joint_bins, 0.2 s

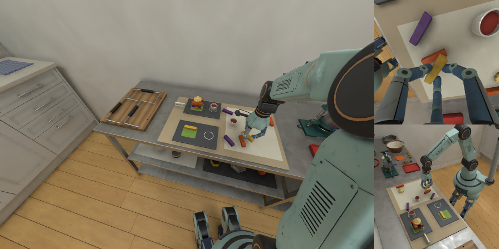R joints 22 10 109 5 51 39, 389 -162 74, 0 0 -100, 43 -90 0, 22, tips 0 -19 147, 16 11 146, -16 11 146. Torso joints 153. Base. Camera 60 199 581, 66 -9 -75, -14 -99 0

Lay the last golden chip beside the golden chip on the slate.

106 127 128 124 128 131 13 128 128 128 128 128 128 128 128 128 128 128 128 128
